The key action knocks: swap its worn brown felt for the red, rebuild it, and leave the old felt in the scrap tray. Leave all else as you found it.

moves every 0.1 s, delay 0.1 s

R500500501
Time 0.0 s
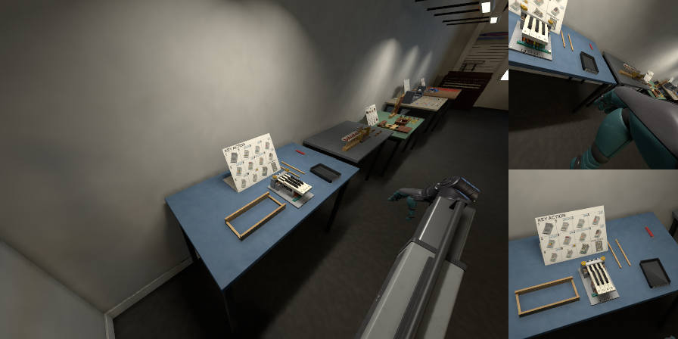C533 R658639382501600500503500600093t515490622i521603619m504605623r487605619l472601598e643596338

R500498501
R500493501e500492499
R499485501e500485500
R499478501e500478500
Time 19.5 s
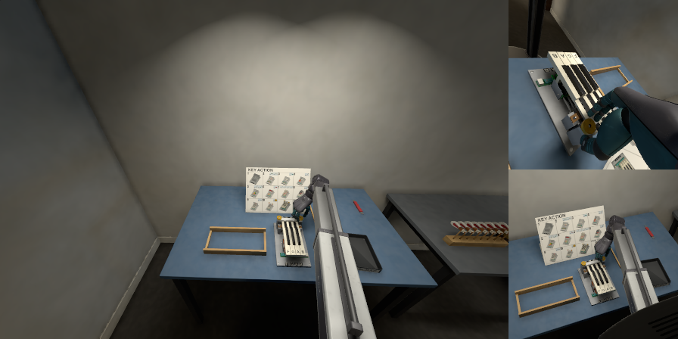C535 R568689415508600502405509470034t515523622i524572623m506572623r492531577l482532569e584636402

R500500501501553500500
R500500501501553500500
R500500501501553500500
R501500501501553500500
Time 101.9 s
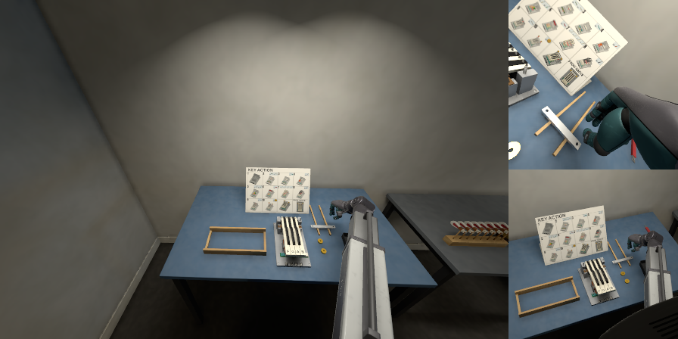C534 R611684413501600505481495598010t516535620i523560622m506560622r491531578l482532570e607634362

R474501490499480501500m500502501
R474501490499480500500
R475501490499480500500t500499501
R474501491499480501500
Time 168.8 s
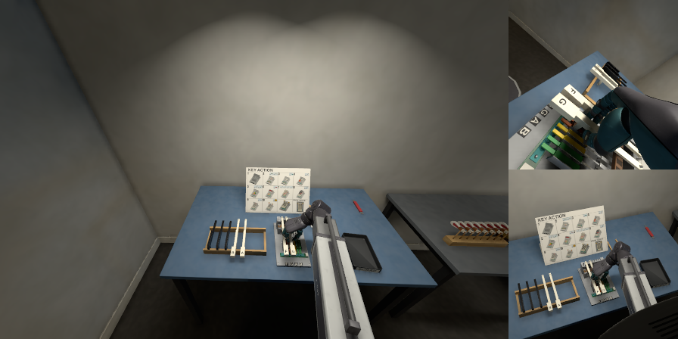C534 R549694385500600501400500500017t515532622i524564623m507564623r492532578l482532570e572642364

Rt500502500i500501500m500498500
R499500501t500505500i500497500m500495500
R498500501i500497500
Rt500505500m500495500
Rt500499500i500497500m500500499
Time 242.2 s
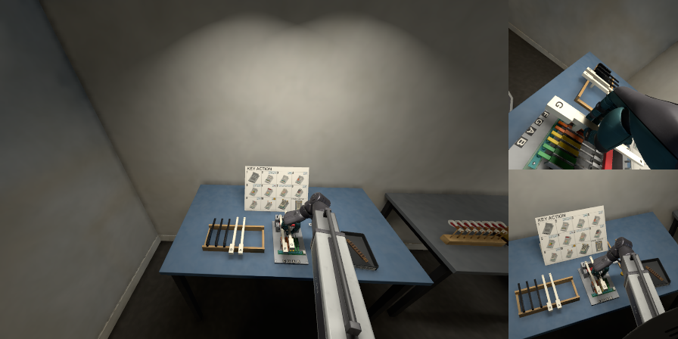C534 R545684385499600498400499509008t515536622i524559622m507560622r491529571l484530562e569633363

R500506501499500500500
R499511502497500500500
R499511502
R500508501
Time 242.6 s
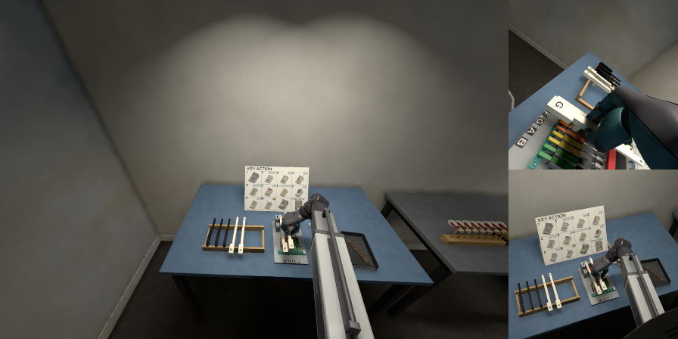C534 R545687385499600496400500509008t515536622i524559622m507560622r491529571l484530562e568635364

R500505500
R500503501
R501502500
R501502500
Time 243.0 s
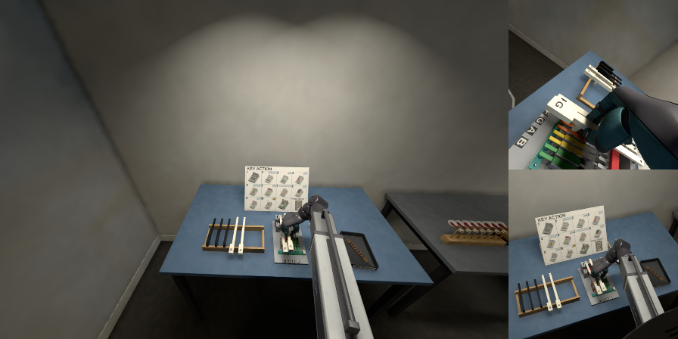C534 R544689385499600495400500509008t515536622i524559622m507560622r491529571l484530562e568637364

R501503500
R500503501499501500500
R500502502
R500502502500500500500
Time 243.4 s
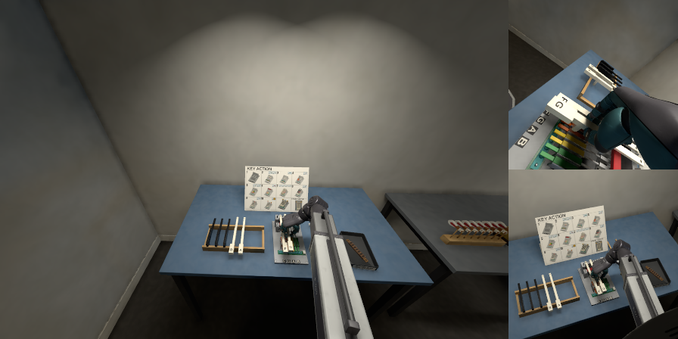C534 R544690385499600495400500510008t515536622i524559622m507560622r491529571l484530562e568638364

R501502501
R501503500500499500500
R501504500
R500504500501500500500
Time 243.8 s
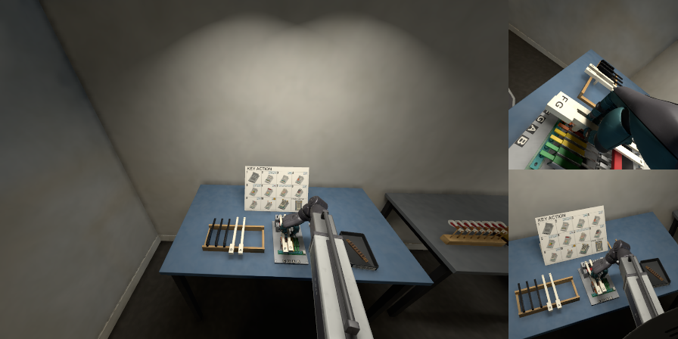C534 R545691385499600495400500509008t515536622i524559622m507560622r491529571l484530562e568638365

R500504500
R500504500502500500500
R501503500
hold
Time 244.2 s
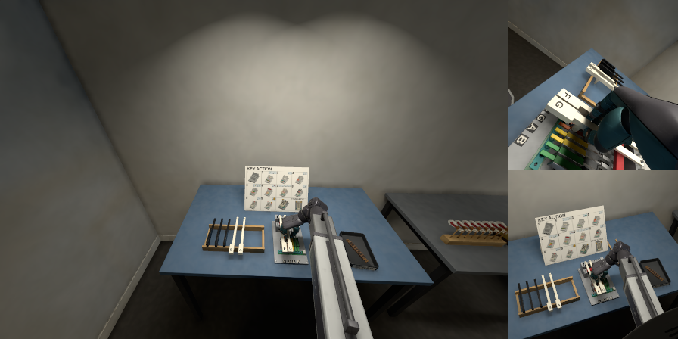C534 R544692385499600497400500509008t515536622i524559622m507560622r491529571l484530562e568640364

hold
R500500501
hold
hold
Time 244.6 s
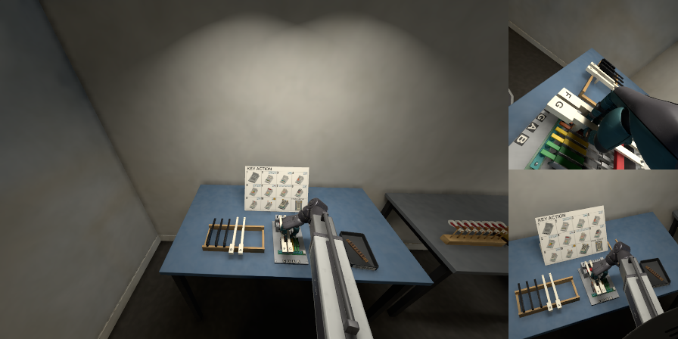C534 R545693385499600497400500509008t515536622i524559622m507560622r491529571l484530562e568640363

hold
Rt501506498i499497499m500497499r500500499l500500501
R501501500t501500500i500501500m500499500r500500501l499500500
Rt500499500m500501500r500500499l501500500
Rr500500499l501500500
R500500501t500499500i500501501m500501500r500500499
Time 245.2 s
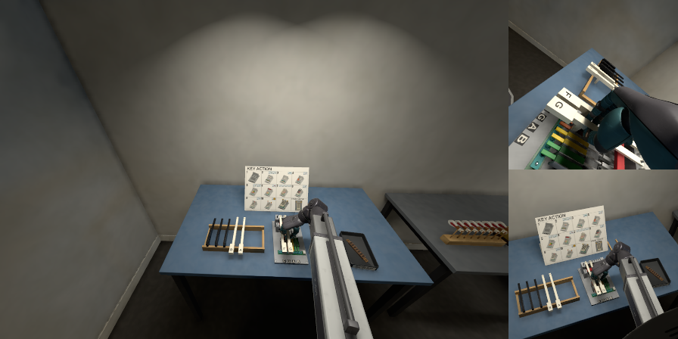C534 R545693385499600497400500509011t515534622i524560622m507560623r492529572l484529562e568640363

Rm500502500
Rt500497500i500503501m500504500
Rt500498500
Rm500504500
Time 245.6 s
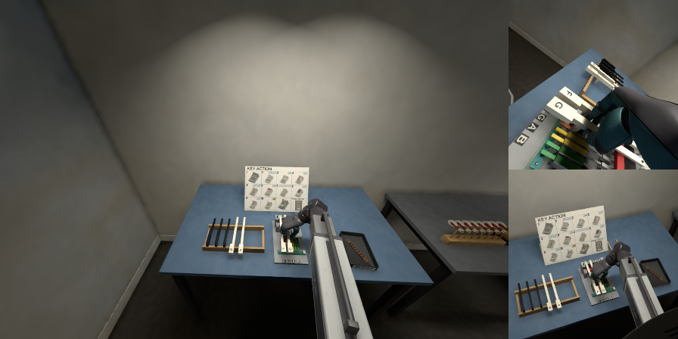C534 R545693385499600497400500509014t515533622i524561623m507562622r492529572l484529562e568640363

hold
Rm500503501
Rm500503501
hold
Rm500503501
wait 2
R501494501t500498500i500501500m500505501
R500486501m501506501
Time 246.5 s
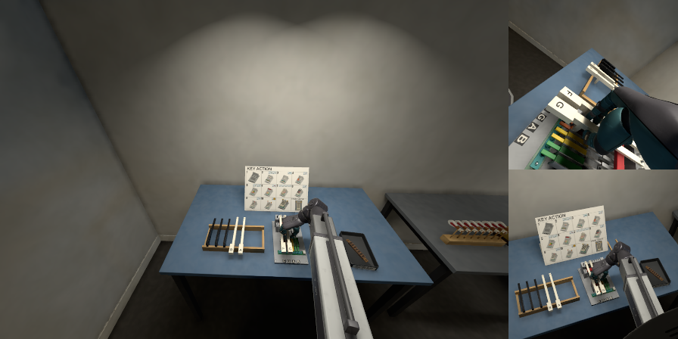C534 R545693385499600497400500509017t515532622i524563623m507564622r492529572l484529562e568640363

R493478501i500501500m500503501l500500501
R483474502i500501500m500498500r500501502l499501504
R468482503501499500500i500501500m499496500r500501503
R454494503r500501503l499503506
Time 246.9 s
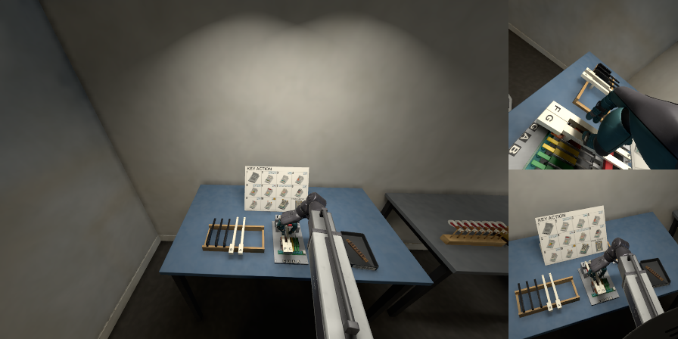C534 R540683385500600498400500509021t515530622i524564623m507567623r492530573l484530563e565633363

R448500504501499500500r500501503l499502505
R447500504r500501503
R446500504501499500500
R446501504l500501502
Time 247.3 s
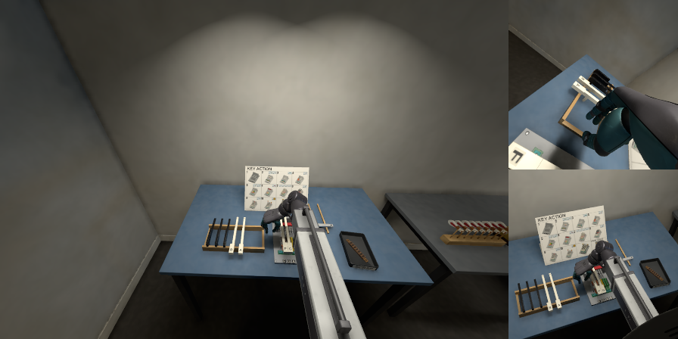C534 R518683386501600499400501507020t515530622i524565623m506565623r492531578l482532569e548631364

R447501504501499501500
R447501504501499501500
R449505504501499501500l500500501
R454511504501499501500
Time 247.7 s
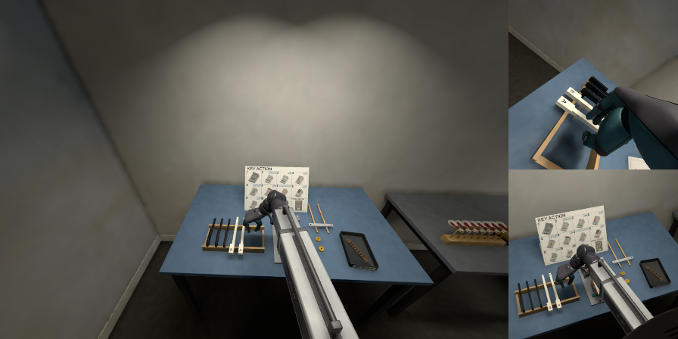C534 R495683388501600500400501505020t515530622i524565623m506565623r492531578l482532570e529631366

R470522503
R488529502
R499526501
R501517500
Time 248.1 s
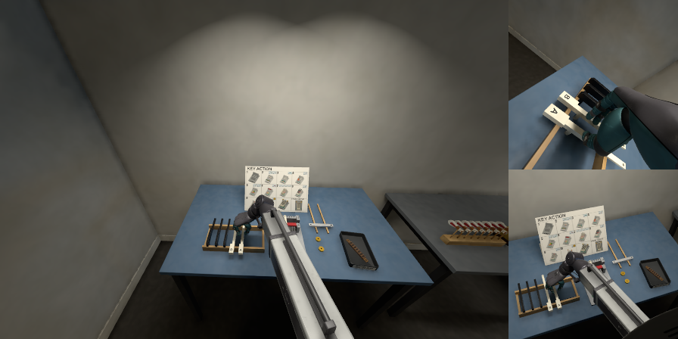C534 R485692389501600500400501504020t515530622i524565623m506565623r492531578l482532570e518638367

R501508500
hold
hold
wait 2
R502508501500499500500
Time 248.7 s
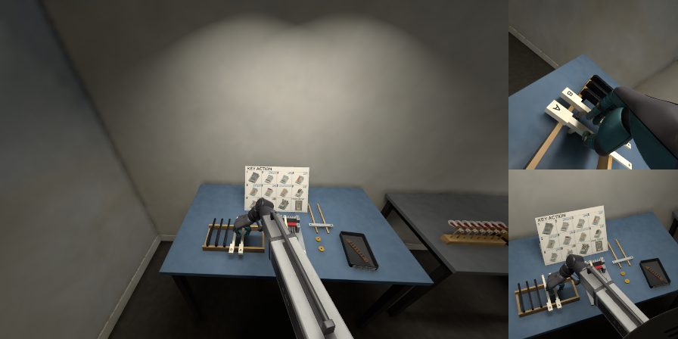C534 R484695389500600501400500504020t515530622i524565623m506565623r492531578l482532570e518642367

R502516501
R501518501
R501513500
R501507500
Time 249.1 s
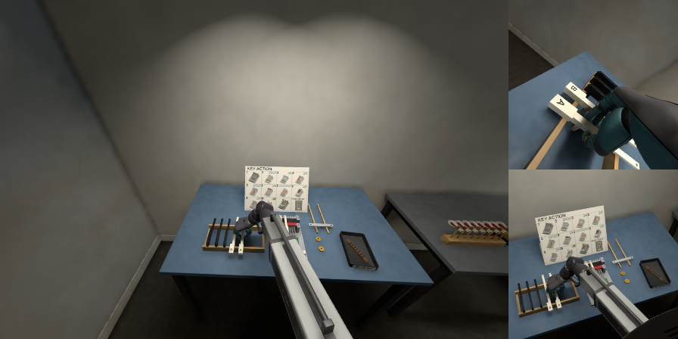C534 R485701389500600501400500504020t515530622i524565623m506565623r492531578l482532570e518646368

hold
hold
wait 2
Rt500504500i500495499m500497500
Rt500506500i500493499m500495500
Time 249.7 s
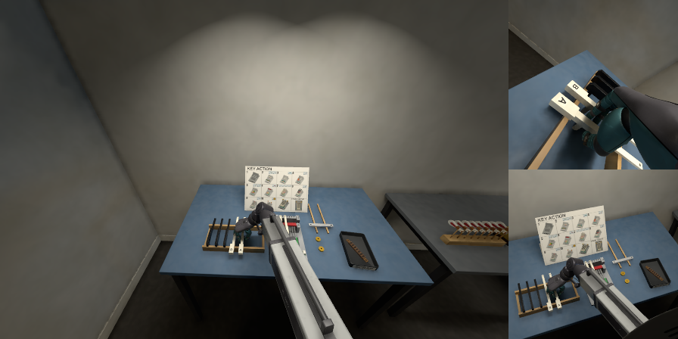C534 R485702389500600501400500504020t515530622i524565623m506565623r492531578l482532570e518648368

hold
Rt500505500i500498500m500495500
Rt500500499i500502500m500495500
Rt501502499i499499500m500499500
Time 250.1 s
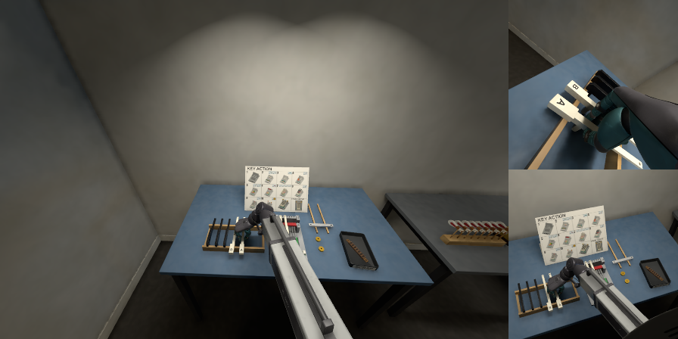C534 R485702389500600501400500504010t515534623i524560622m506560623r492531578l482532570e518648368

Rt501507497i499496499m500498498r500500498l500500499
Rt501513495i499493498m500497497r500499496l501499496
Rt501514495i499493498m500495497l502499496
Rr500499496l502499496
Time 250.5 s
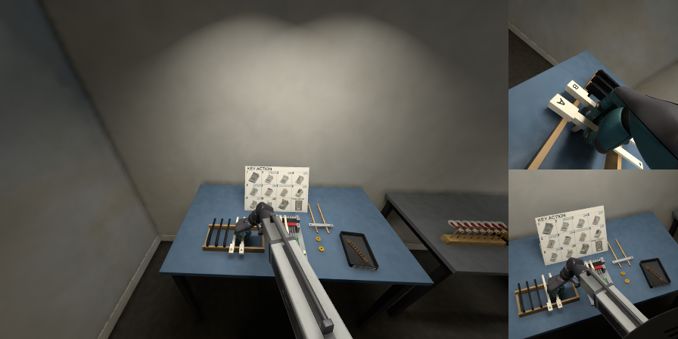C534 R485702389500600501400500504009t515535622i524559622m506560622r492531576l482532568e518648368

Rt502512496m499494498r500499496l502500496
Rr500499496l501499496
Rr500499496l501499496
Rr500499496l500499496
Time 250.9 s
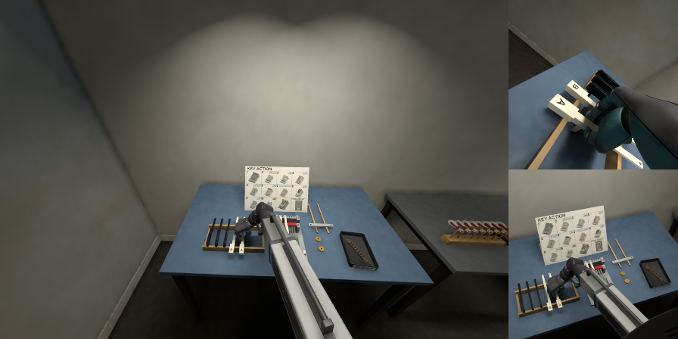C534 R485702389500600501400500504008t515536622i524559622m506559623r492530572l484531563e518648368

hold
Rr500500497l501500502
Rr500500498
hold
Rl501500503
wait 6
R501491501
R501482501
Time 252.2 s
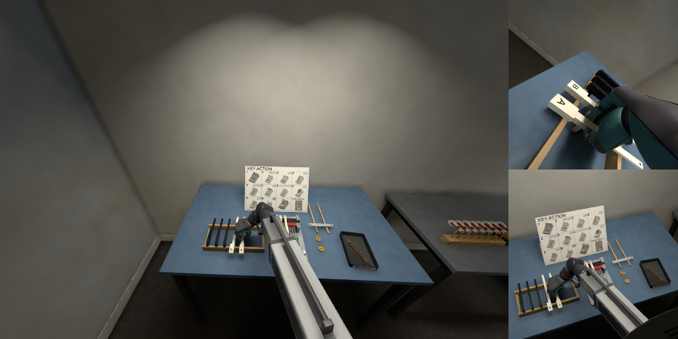C534 R485702389500600501400500504008t515536622i524559622m506559623r492529570l484530562e518648368

R501474500
R501471500
R501477501499500500500
R501485501
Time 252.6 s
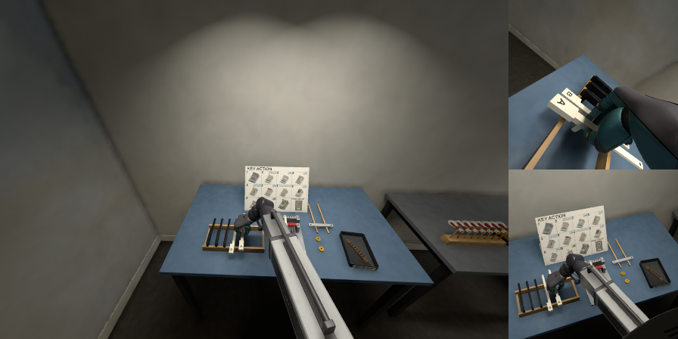C534 R485693389500600501400500504008t515536622i524559622m506559623r492529570l484530562e518640367

R501493501
hold
hold
hold
R502491500
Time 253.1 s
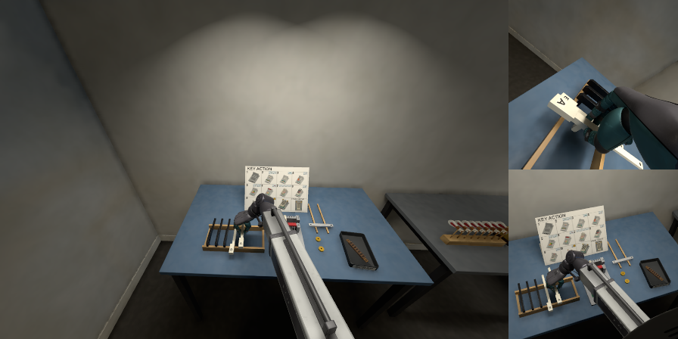C534 R485689389500600500400500504008t515536622i524559622m506559623r492529570l484530562e518637368

R505483500
R515477500
R526476499
R540482498500500501500
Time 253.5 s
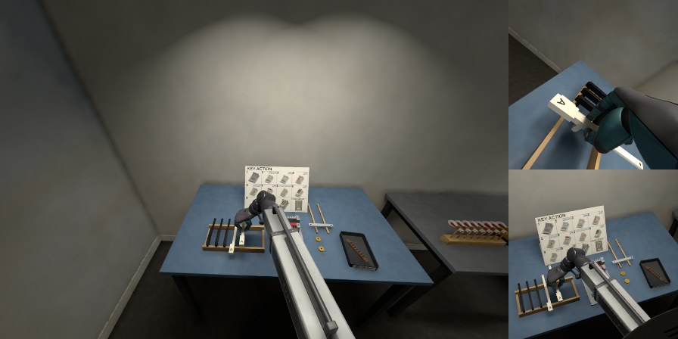C534 R487683389500600500400500504008t515536622i524559622m506559623r492529570l484530562e521632367

R548492498
R552498498
R553500497500501501500
R554501497
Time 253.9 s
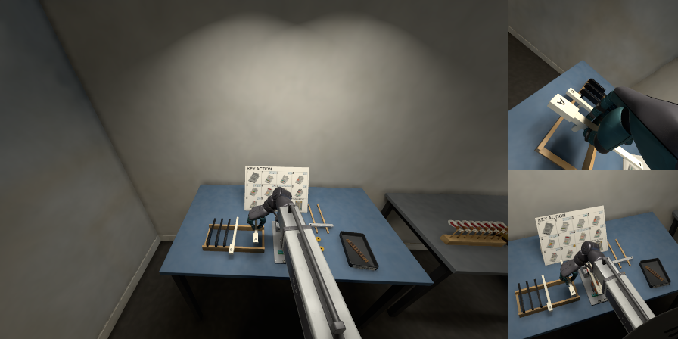C534 R505678387499600500400499504008t515536622i524559622m506559623r492529570l484530562e536628365

R554501497
R553500498499500500500
R553500498
R553501498
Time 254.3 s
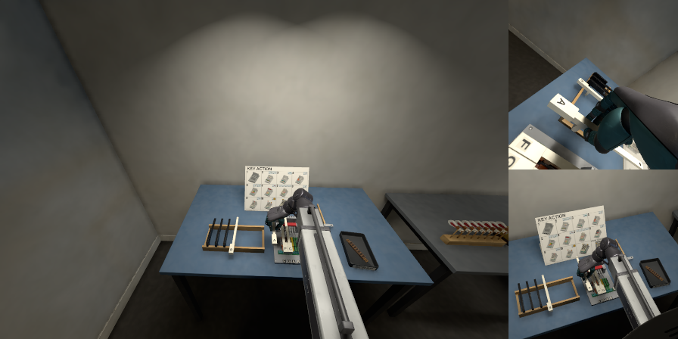C534 R527678386497600501400497505008t515536622i524559622m506559623r492529570l484530562e555628363

R551502497500500500500
R542507498
R530512499
R516514500499500499500
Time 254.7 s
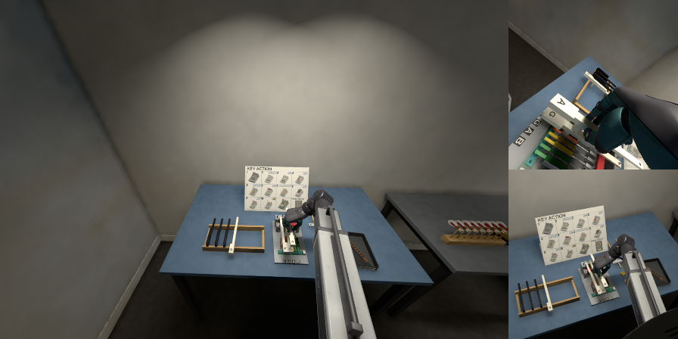C534 R547679384496600501400496505008t515536622i524559622m506559623r492529570l484530562e572629362

R506512500
R501507501
hold
hold
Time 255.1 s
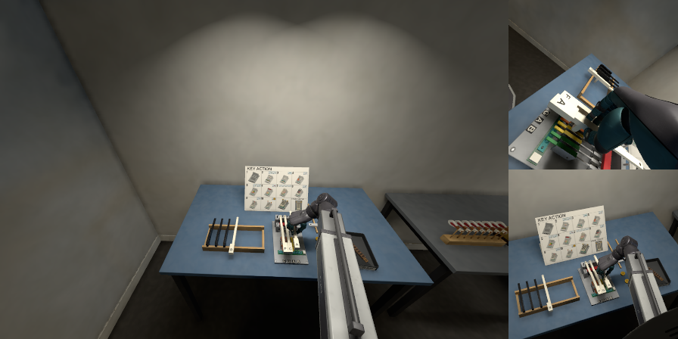C534 R552684384497600500400497505008t515536622i524559622m506559623r492529570l484530562e575633363

hold
hold
R500506501499501500500
R499511501498501501500
R499512501
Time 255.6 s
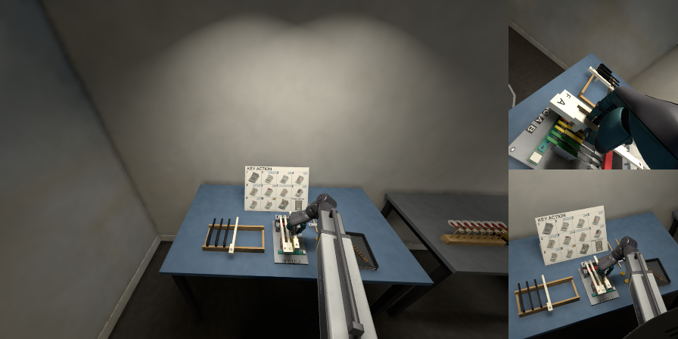C534 R551685384497600499400497506008t515536622i524559622m506559623r492529570l484530562e575634363

R500509501
R500505501
R501503501
R501503500
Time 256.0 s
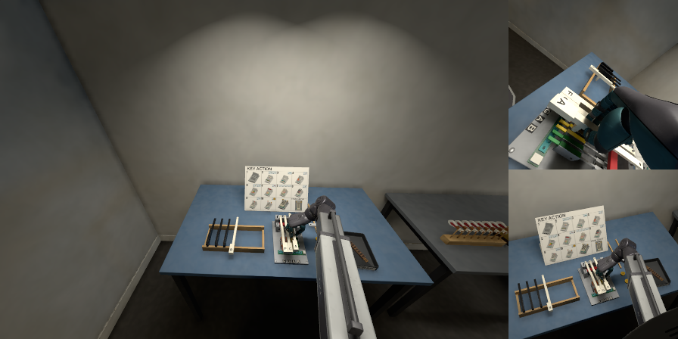C534 R551688385497600498400497506008t515536622i524559622m506559623r492529570l484530562e575637364

hold
R500502500
R500502501499501500500
R500503501
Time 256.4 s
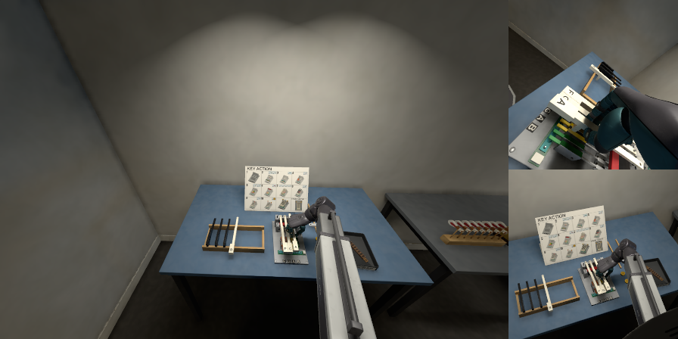C534 R551689384497600498400497506008t515536622i524559622m506559623r492529570l484530562e575638363

R500503501500500500500
R500502501500499500500
R501502500500499500500
R501503500
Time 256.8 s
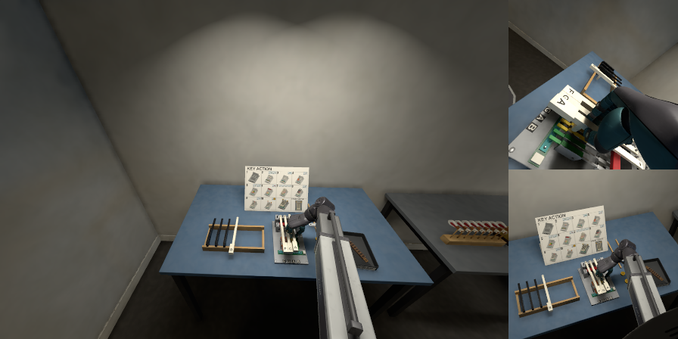C534 R551690385497600498400497506008t515536622i524559622m506559623r492529570l484530562e575639364

R500504500501500500500
R500505500502500500500
R500504500
R501503501501500500500
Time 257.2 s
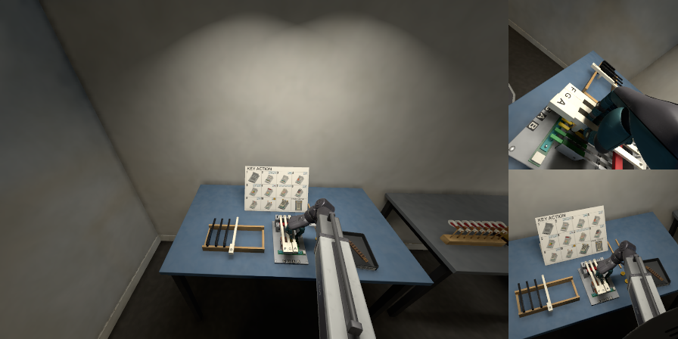C534 R551692384497600499400497506008t515536622i524559622m506559623r492529570l484530562e575640363

R501502501501500500500
hold
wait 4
Rt501506498i499497499m500497499r500500499l500500501
Rt500499500i500499500m500499500r500500501l500500501
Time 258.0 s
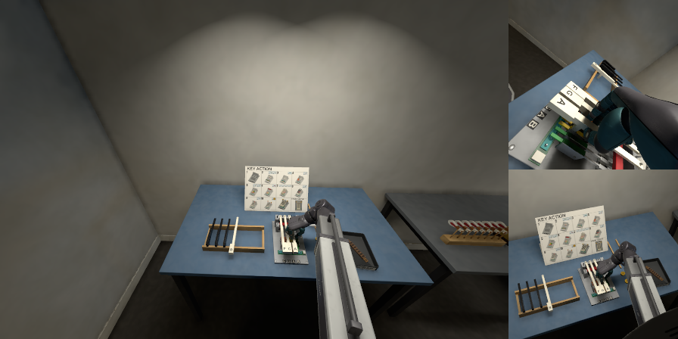C534 R551693384497600500400497506008t515536622i524559622m506559623r492529570l484530562e575641363

Ri500501500m500501500r500500499l501500500
Rr500500499l501500500
Rt500500499i500501500m500502500r500500499
Rt500499500i500502500m500502500
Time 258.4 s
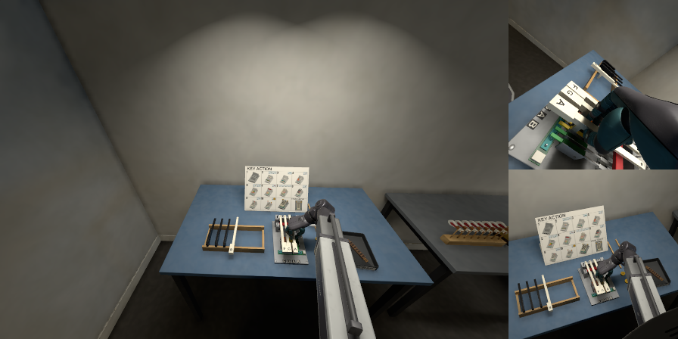C534 R551693384497600500400497506011t515534622i524560622m506560623r492529570l484529561e575641363

Ri500501500
hold
Rm500501500
Ri500499500
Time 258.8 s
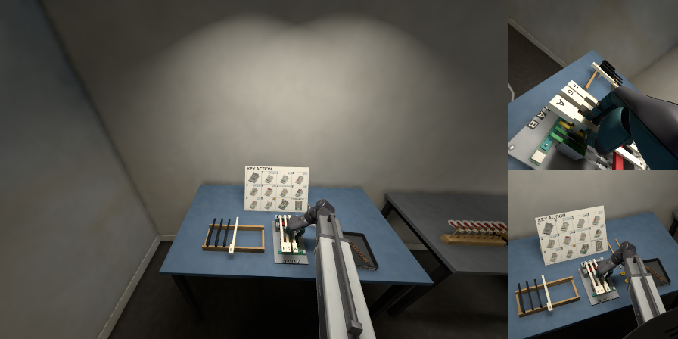C534 R551693384497600500400497506014t514533622i524561622m506562623r493529570l484529561e575641363

Ri500498500
hold
hold
hold
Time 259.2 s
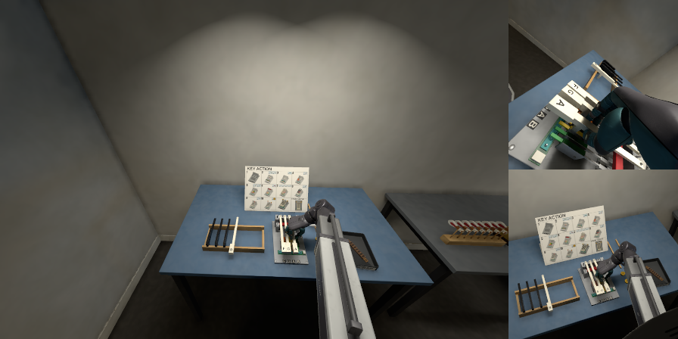C534 R551693384497600500400497506013t514532622i524559622m506562623r493529570l484529561e575641363

R501493500t500499500i500501500m500502500
R500485501i500501500
R491477501m500501500
R479475502t501498500i500503500m500501500r499501503l499501504
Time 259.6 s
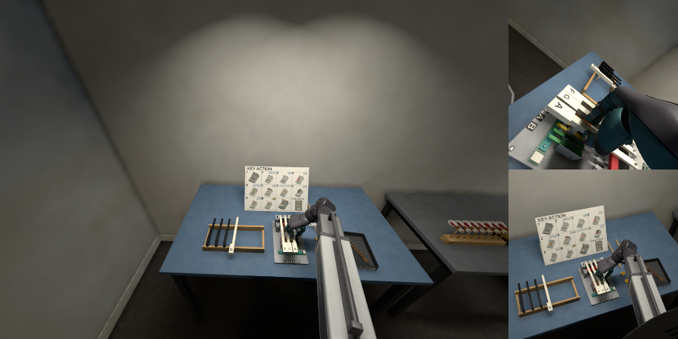C534 R551689384497600501400497506015t514532622i524560622m506564623r493529570l484529561e575638362

R463483503i500504500
R450494504500500499500r499501503l499503506
R444500504i500503501m500501500r500501503l499502505
R443500504r500501503
